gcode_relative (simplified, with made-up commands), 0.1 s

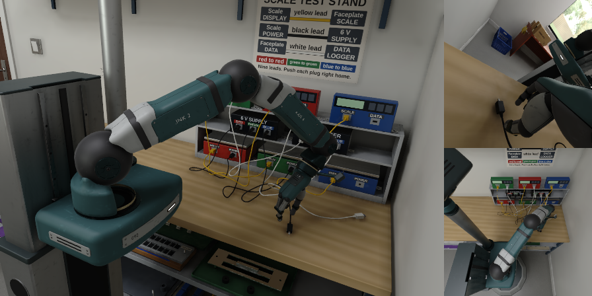R 379 388 47, -9 9 -99, -48 -88 -4, 23, tips 15 20 124, 15 73 125, 6 43 74. Base. Camera 535 -458 584, -38 85 -37, 90 43 5

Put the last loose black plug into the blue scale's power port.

G91 G1 X-0.3 Y-0.1 Z-1.6 A-0.3 B0.1 C-0.4 S22.9
